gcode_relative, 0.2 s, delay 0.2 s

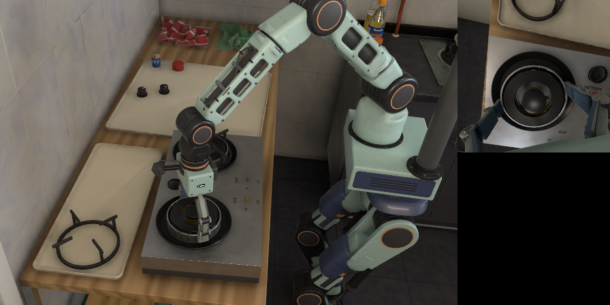R 476 314 897, 1 0 -100, 49 -87 0, 132. Base. Camera 312 1141 1785, 8 -78 -62, -99 -14 5

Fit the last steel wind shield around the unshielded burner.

G91 G1 X0.0 Y-0.1 Z0.8 A0.2 B0.1 C0.0 S138.0
